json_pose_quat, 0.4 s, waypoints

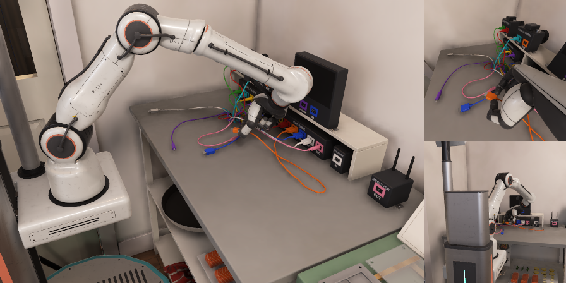R 576 -38 925, -46 23 -86, 59 80 -10, 5, tips 25 47 154, 25 84 156, 9 63 90, -15 61 80, -31 59 73. Base. Camera 55 -946 1504, 36 78 -51, 91 -42 -1
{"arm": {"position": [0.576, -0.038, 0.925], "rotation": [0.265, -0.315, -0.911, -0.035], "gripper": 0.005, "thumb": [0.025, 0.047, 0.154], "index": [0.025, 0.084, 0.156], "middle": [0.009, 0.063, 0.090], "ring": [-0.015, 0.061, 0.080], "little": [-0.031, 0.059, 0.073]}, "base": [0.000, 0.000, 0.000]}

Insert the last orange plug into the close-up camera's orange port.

{"arm": {"position": [0.585, -0.020, 0.955], "rotation": [0.268, -0.509, -0.818, -0.010], "gripper": 0.000, "thumb": [0.029, 0.076, 0.139], "index": [0.031, 0.056, 0.138], "middle": [0.009, 0.064, 0.089], "ring": [-0.015, 0.061, 0.079], "little": [-0.030, 0.058, 0.072]}, "base": [0.000, -0.001, 0.000]}
